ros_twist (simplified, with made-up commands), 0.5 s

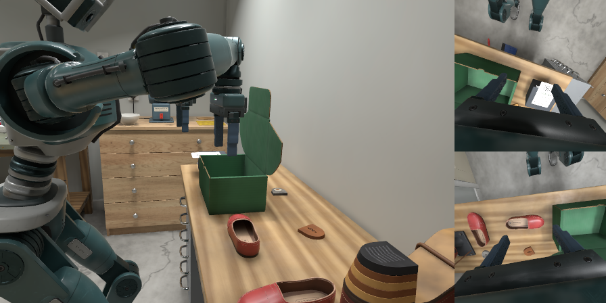R 394 -215 224, 0 -2 -100, 1 100 -2, 89. L 362 148 209, 0 0 -100, 0 100 0, 92. Base. Camera 176 -849 387, 32 91 -25, 95 -32 3

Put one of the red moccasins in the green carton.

right_twist: {linear: {x: 0.031, y: -0.214, z: -0.111}, angular: {x: -0.09, y: 0.00, z: -0.02}}
right_gripper: {position: 0.045}
left_twist: {linear: {x: 0.128, y: 0.095, z: 0.060}, angular: {x: 0.01, y: 0.00, z: 0.00}}
left_gripper: {position: 0.030}
cmd_vel: {linear: {x: 0.000, y: 0.000}, angular: {z: 0.000}}
